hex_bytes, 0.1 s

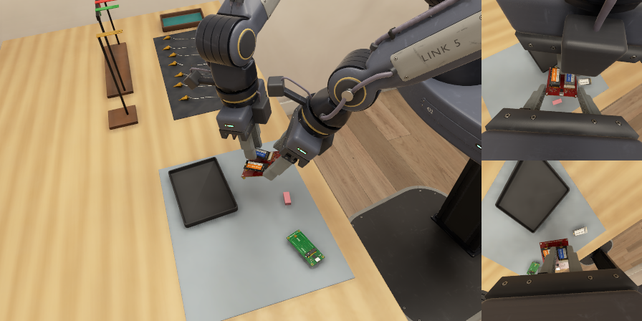R -7 494 487, 14 99 -1, 36 -4 93, 21. L 34 497 458, -49 86 16, 31 0 95, 63. Camera 603, -5 73 68, 100 6 0

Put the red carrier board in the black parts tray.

7F87FF8038057E57F8E59800800800800800800853
